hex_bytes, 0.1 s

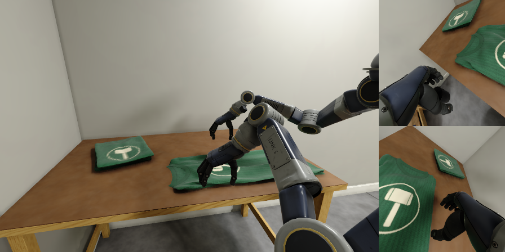R 161 337 870, 0 100 0, -98 -1 18, 69, tips 15 5 125, 21 89 125, 4 89 125, -12 90 122, -27 89 109. L 86 333 489, -1 100 0, 98 1 -20, 69, tips 15 -5 125, 21 -89 125, 4 -89 125, -13 -89 122, -27 -91 108. Base. Camera 1275, -1 30 95, 100 2 0

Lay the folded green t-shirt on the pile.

7EC7D78118008017BE43C8008008008008008008008008008008008008008008008C78968108077FE7BE4588008008008008008008007F28007FF7F4800800800800800800800
